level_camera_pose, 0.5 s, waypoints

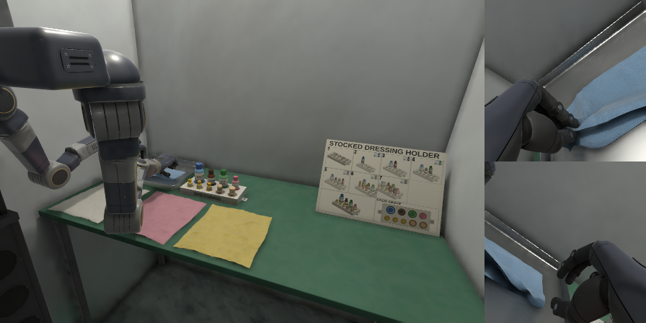R -323 471 1080, 21 78 58, 26 -62 74, 26, tips 15 26 124, 24 67 125, 6 67 125, -10 40 66, -21 39 59. L -497 485 1187, 5 99 11, -33 12 -94, 0, tips 14 -36 126, 24 -47 125, 4 -48 126, -10 -43 56, -22 -42 51. Base. Camera 541, 1 36 93, 100 -3 0
R419618520521578558526438574026t500500500i500500500m500500500r500500500l500500500 L376621547505599511467512406000t500500500i500500500m500500500r500500500l500500500 B500500500

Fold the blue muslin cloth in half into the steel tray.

R419618520521578558526438574027i500501500m500501500r500501500 L375616544507598519468521408000t502474490i496509496m502511494
